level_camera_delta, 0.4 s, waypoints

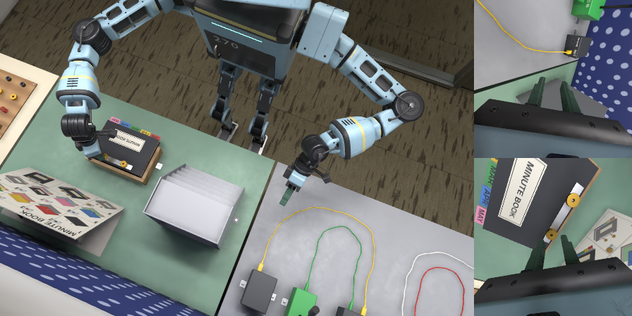R -467 1188 415, -1 100 -7, 37 -6 -93, 32. L 185 1159 243, -37 68 -63, -35 -73 -59, 30. Base. Camera 1324, 2 95 32, 100 -2 0

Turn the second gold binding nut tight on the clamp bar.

R502507501507409504500 L500499500 B500500500
